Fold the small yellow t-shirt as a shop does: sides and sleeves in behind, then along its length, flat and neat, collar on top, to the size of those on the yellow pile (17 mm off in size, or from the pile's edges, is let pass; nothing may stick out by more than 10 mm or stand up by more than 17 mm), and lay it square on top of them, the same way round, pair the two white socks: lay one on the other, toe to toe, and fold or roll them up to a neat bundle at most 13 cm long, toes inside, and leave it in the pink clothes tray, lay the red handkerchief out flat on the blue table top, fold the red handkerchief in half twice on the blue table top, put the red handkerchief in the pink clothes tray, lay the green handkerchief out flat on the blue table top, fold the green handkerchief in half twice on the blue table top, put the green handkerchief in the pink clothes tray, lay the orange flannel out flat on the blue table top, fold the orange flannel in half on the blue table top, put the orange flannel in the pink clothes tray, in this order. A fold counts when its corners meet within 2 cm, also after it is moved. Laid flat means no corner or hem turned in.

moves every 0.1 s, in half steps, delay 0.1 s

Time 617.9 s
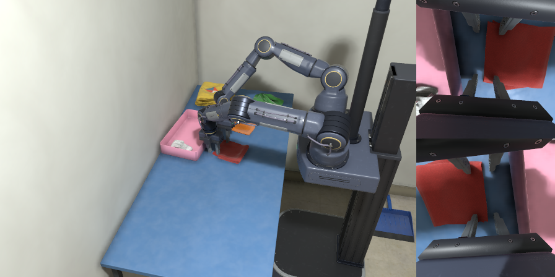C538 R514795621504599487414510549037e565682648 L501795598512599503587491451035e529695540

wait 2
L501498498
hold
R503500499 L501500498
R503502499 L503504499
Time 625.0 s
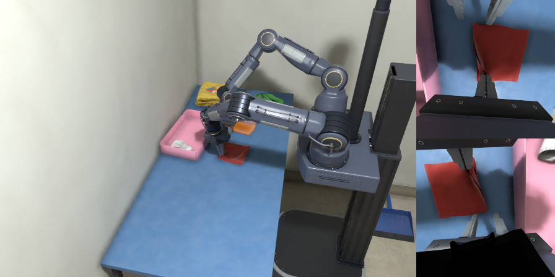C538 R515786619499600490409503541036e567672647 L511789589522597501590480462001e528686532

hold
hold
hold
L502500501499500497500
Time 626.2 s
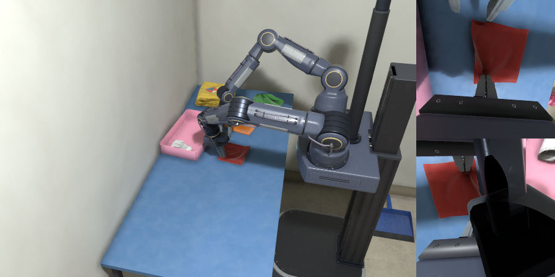C538 R515786619499600490409503541036e567672647 L512793589531595497588470463001e528693535

L498504499500500500515
L493502502502500507500
L491500503504500512523
L492498504509500518500
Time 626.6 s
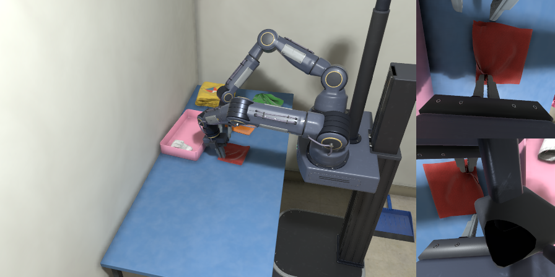C538 R515786619499600490409503541036e567672647 L511794589527596498589474463012e528692534

L495498503509500522516
L496496501508500520500
L497496501506500513500
hold
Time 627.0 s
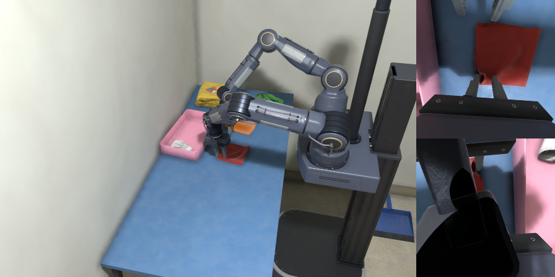C538 R515786619499600490409503541036e567672647 L510793590515599504592488462028e528686532

hold
L501500498499500502500
hold
L503498499
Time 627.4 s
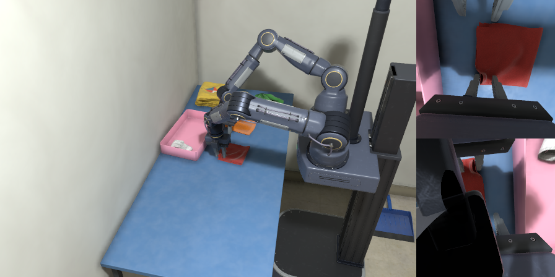C538 R515786619499600490409503541036e567672647 L509793590513599504592490462028e528686532

hold
R501500498499498497500 L501498498
R501504496 L498498499501500503506
R499508496497498495500 L496500501502500507500
R500508494497496491500 L495498503503500509511
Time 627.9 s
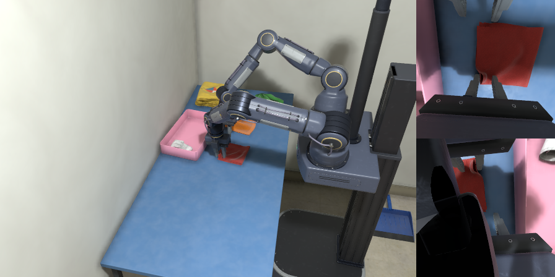C538 R515787619501599490409505540036e566674648 L509793590512599505592491462028e528685532

R500510494496496488500 L492498504505500510500
R500512494496496488500 L489498502505500510510
R500512494496498492500 L489498502
R502512494 L489498502501500503500
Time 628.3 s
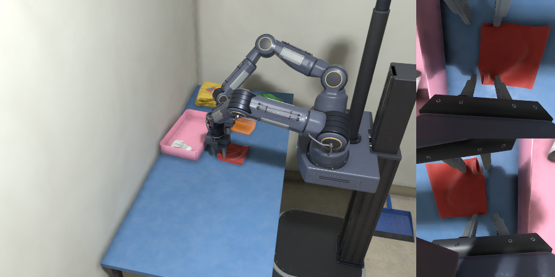C538 R515790617509599487408514538036e564680647 L507793591505600508592498461040e529683532

R501512496 L489498502
R501514496 L487498500
R502514494 L487498502
R503512497500500500500 L489500502
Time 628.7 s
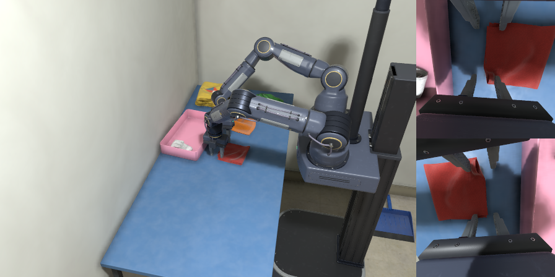C538 R515793617510599486408515538036e563683647 L504793591505600508592499461040e528685533

R503508497 L491500501
R503504499 L494498500
R503502499
hold
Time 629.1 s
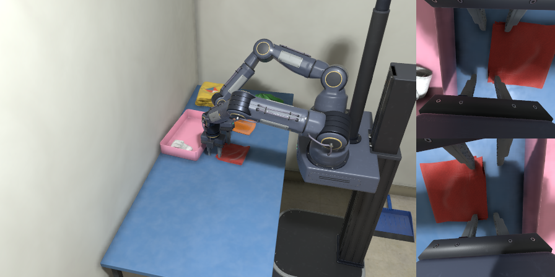C538 R515795616510598486408515538036e563684647 L502793592505600508592499461040e528686533

hold
R501498498
hold
R503498499 L504500499
R505498497 L507500498499498497497
R505498497 L511500498496498492500
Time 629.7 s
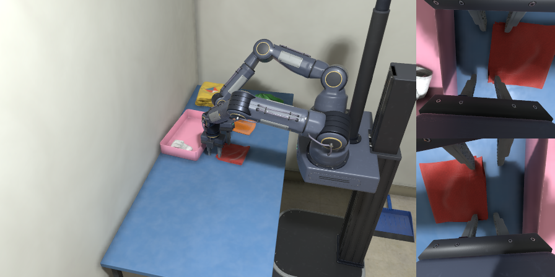C538 R515795616510598486409515538036e563684647 L502794592505600508592498462040e528686533

R505498497 L513500498496500488500
R508498496 L516500497496500488500
R509498497 L518500496496500488496
R510498495 L517500493495500490500
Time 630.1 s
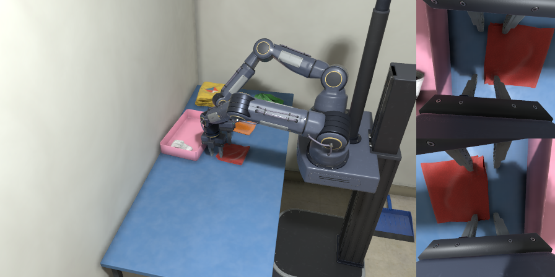C538 R517795616510598486409515538036e563683647 L505794591514599504592489462036e528689534

R510498495 L515500494496498492500
R510498495 L514500496499498496500
R512498496 L515500494
R512498496 L513500492
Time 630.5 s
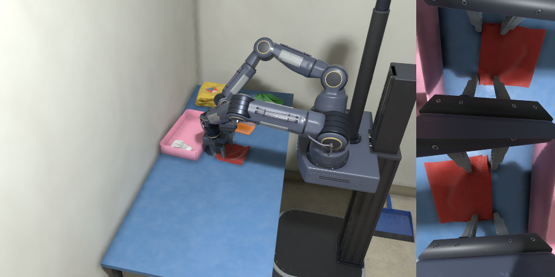C538 R519795615510598486408515537036e564682647 L508794590518598503592484463036e528689533

R512498496 L513498494
R512498496 L513498494
R512498496 L513500494
R510498495 L508500494
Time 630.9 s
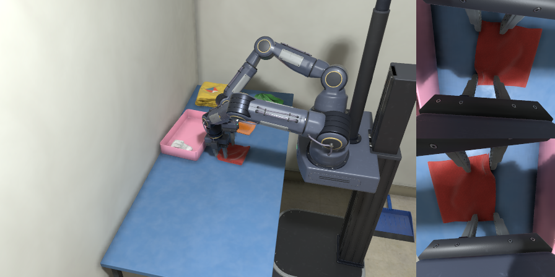C538 R521795614510598486409515538036e564680647 L510794589518598503592485463036e528687532

R508500496 L506498496
hold
R503498499
R503498499
hold
R502498501500500500503 L503498499
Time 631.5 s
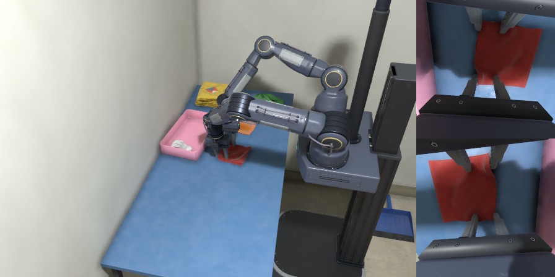C538 R522795614510598486408515538036e564680647 L511794589518598503592485463036e528687532

R500494500501500503500 L503496499501500504500
R498490499504500508506 L500490500504500508505
R498486499506500515500 L497484501506500513500e501480492
R498482499507500517500 L496482501505500516507e503474491
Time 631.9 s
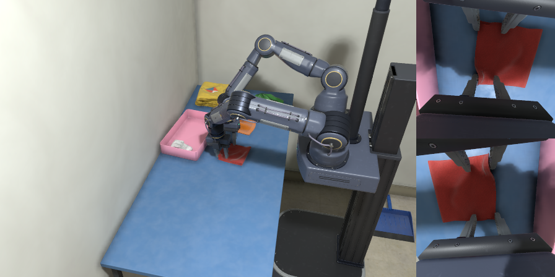C538 R521793614505599488408509538042e565676646 L511793589512599505592490463036e528684531

R498480499504498512500 L498478499504500512500e504474493
R498476499503498505504 L498476499503500505509
R497478501 L498478499
R496480499 L500480500
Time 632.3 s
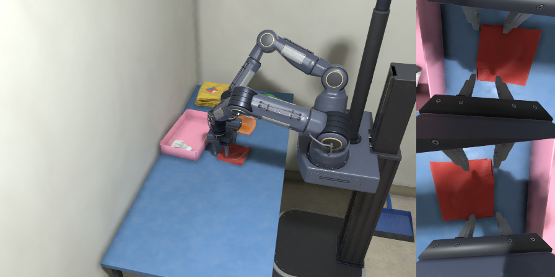C538 R520789614499600491407503537046e566671645 L510788589507600507593496463045e529679530

R498484499 L500484500
R498486499 L500488500
hold
hold
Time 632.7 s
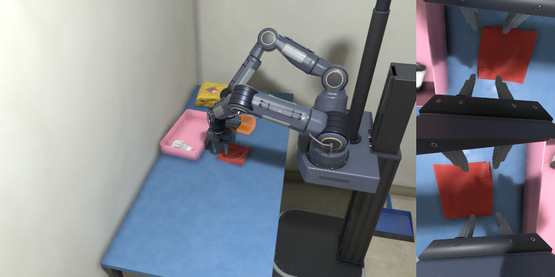C538 R520786614500600491407503537046e567670645 L509786589507599507593496463045e529677529

L501498498
hold
hold
hold
hold
R503498499
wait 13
R505502497 L506500500499500502500
R508504494501500503497 L511504498
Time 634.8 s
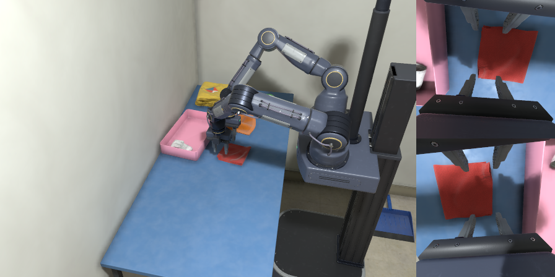C538 R520786614500600491407503537046e567670645 L509786589507600507593496463045e529677529

R513508492 L516508497501500503500
R516510491501500503500 L516510495501500503497
R515516492501500503500 L516514495501502504500
R513518494503500503500 L514518496
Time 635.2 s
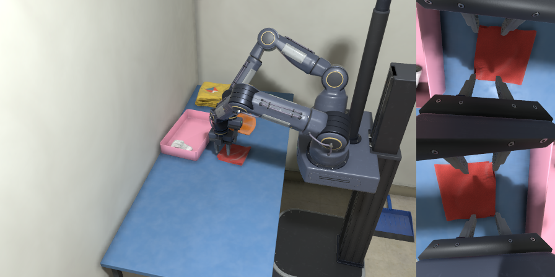C538 R522789612498600491407501537043e566669643 L512788588505600507593498463045e530676530

R510518495 L513520498499500502500
R508516496 L509518497
R506514496 L507516498
R505510497 L503512497
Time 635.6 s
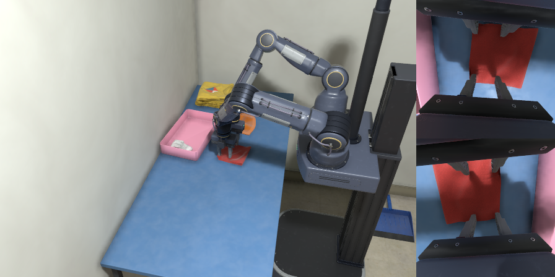C538 R524793611497600493407500537043e564671641 L514793588504600507593499463042e530678532

R503506499
L503500499
hold
R502498501
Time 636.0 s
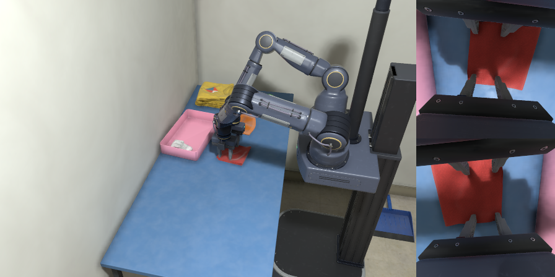C538 R524794611497600493407500537043e564672641 L515794588504600507593499463042e530679532

hold
hold
R502498501
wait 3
L501500498
R501502498 L501504498
R501504498 L502506501
